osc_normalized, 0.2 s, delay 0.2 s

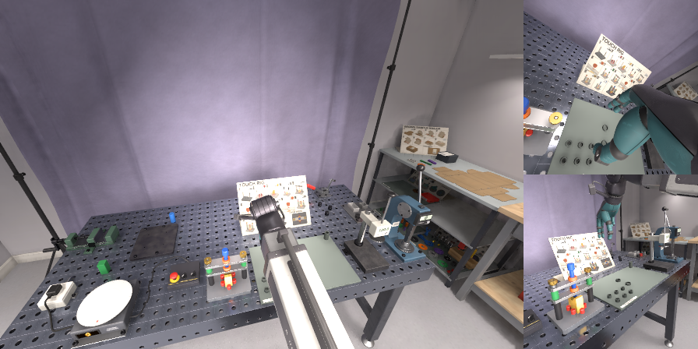R 650 81 1140, -1 -1 -100, 97 -25 0, 70, tips 15 6 122, 24 90 123, 7 90 123, -8 31 78, -18 32 70. Base. Camera 44 161 1720, 88 -11 -47, -12 -99 0

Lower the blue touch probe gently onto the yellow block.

done
